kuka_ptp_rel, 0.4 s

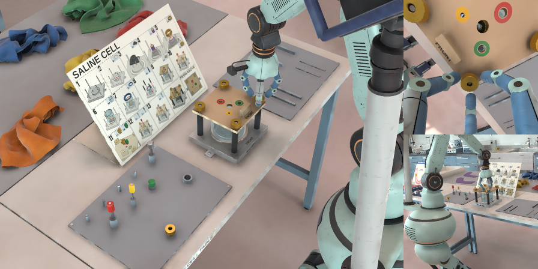R joints 19 12 120 4 40 40, 366 -130 136, 0 0 -100, 47 -88 1, 37, tips 0 -26 146, 23 13 147, -23 13 146. Torso joints 269. Base. Camera -181 870 1100, 43 -57 -70, -80 -60 -1

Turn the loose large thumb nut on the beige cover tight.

PTP_REL {A1 -0.10, A2 -0.30, A3 -0.21, A4 -0.34, A5 0.57, A6 -49.26}
GRIP(37.1)
